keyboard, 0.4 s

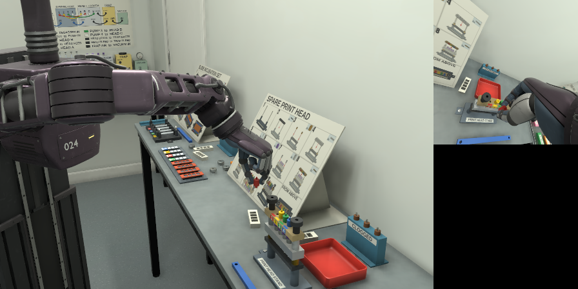R 70 348 785, 0 100 0, 99 0 -16, 1, tips 13 31 105, 13 51 105, 6 36 56, -8 35 49, -18 34 45. Base. Camera 559, -1 33 95, 100 3 0

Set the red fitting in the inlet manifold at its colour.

> d13 f7 w1 q7 x1
